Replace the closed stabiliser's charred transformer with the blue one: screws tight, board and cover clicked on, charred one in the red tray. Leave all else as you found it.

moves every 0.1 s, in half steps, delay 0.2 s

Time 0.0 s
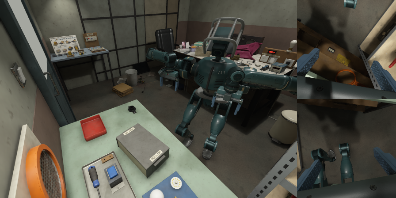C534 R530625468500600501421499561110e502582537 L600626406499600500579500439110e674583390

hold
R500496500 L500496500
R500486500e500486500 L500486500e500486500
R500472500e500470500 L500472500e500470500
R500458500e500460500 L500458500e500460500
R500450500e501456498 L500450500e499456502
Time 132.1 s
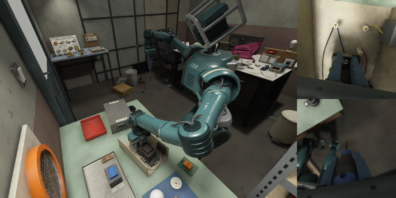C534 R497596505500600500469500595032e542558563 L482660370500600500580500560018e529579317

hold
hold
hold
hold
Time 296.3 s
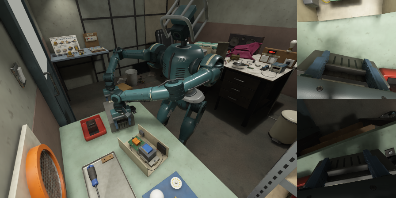C534 R426651467499600500591501542069e434579540 L453649406500600500409500459069e525580388

R503414495 L503414495
R511432480501498498500 L515432483501498498500
R518448461500494500500 L528448466500494500500
R529472437500492500500 L545472446500492500500
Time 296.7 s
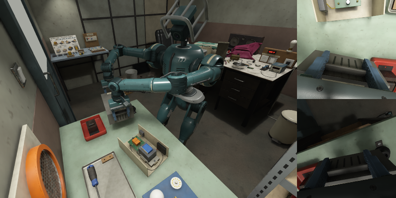C534 R427634465500600500591500542069e435572539 L455632405500600500409500459069e528571386

R538488419500490500500 L557488430500490500500
R541498414500488500500 L563498425500488500500
R544500410498488499500 L566500422500488500500
R544500410498488499500 L565500424500488500500
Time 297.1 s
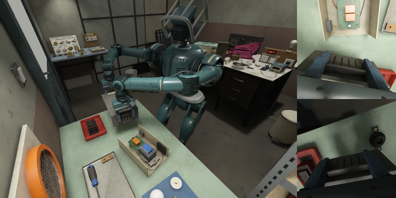C534 R434630449499600501587501548069e432570524 L466628391500600500412500452069e540568374

R545498408499488498500 L567500425500488500500e571492459
R545498408499488498500 L567498425501488498500e571492465
R545498408498488499500 L565498424500488500500e568494470
R545500408498488499500 L565500424500488500500e567500474
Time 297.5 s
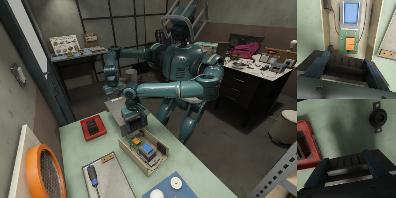C534 R443630429500600501583500556069e434569503 L480628374500600500417500445069e555567365

R545498406498488499500 L565500424500488500500
R543498408498488499500 L565498426500488500500
R545498408498488499500 L563498425500488500500
R540498417498490499500 L556498434500490500500
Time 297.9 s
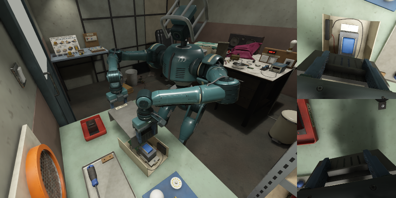C534 R453630409499600501578500563069e441570483 L494628357500600500422500438069e570567360

R536498427498490499500 L550498443498490499500
R523498450498492499500 L533498461498492499500
R516498471 L519500476
R508498486 L507500489
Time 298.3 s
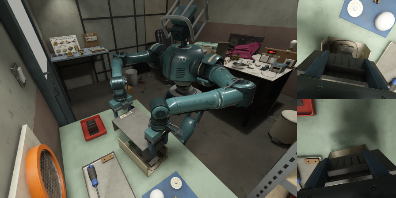C534 R460630394499600500573500568069e450571468 L505628345499600500426500432069e580569358

L503500497
hold
hold
R500508500 L498508501
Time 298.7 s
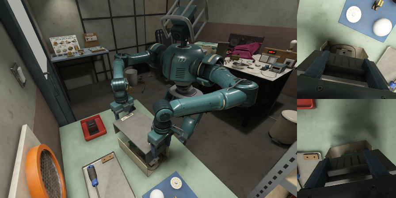C534 R461630392499600500573500569069e452571466 L506628343499600500427499432069e581569358

R500518500 L498518499
R500522500 L500522500501500498500
R500518500 L500520500
R500510500
R501502498 L500504500
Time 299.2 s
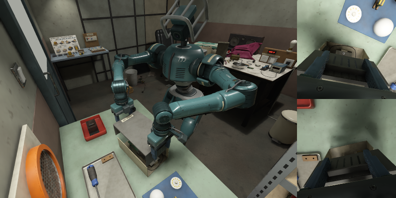C534 R461634392500600500573500568069e452574466 L506632343500600500427500432069e580571358

hold
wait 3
R502500499 L502500501
R502504499 L502504501
R500508500 L501508502
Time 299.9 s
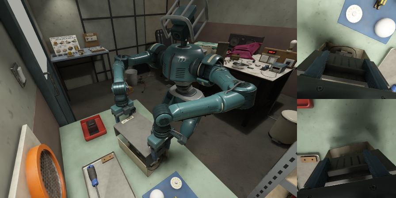C534 R461635392500600500573500569069e452574466 L506633343500600500427500432069e580571358

R500508500 L499510502
R500508500 L499510502
R501510498 L502510501
R502510499 L502512501
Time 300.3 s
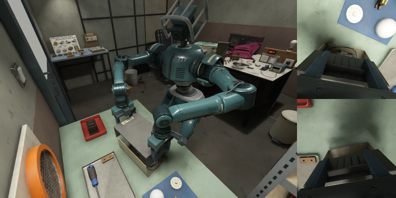C534 R461637392500600500573500569069e452575466 L506635343500600500427500432069e580572358

hold
R500500500 L499500502
R500498500
hold
